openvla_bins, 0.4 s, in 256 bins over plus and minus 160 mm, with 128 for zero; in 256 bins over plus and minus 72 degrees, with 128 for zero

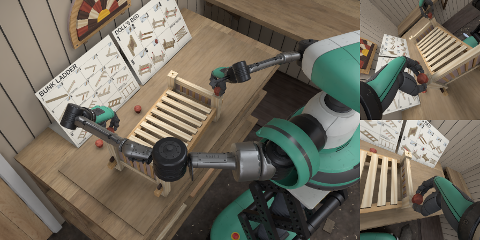R 155 -126 1440, 0 58 82, -45 -73 52, 28, tips 16 23 125, 23 66 126, 6 65 126, -10 43 56, -22 42 51. L -251 38 1249, 0 58 82, -55 68 -48, 27, tips 14 -23 124, 24 -66 126, 5 -65 126, -10 -43 56, -22 -42 51. Base. Camera 1320, 0 -58 -82

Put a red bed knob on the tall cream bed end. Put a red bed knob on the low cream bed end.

128 129 128 128 88 71 105 128 122 128 128 135 128 128 136 128 128 128 131 128 128 128 128 128 128 128 86 68 102 129 133 128 127 121 128 128 120 128 128 130 131 128 128 130 128 128 128
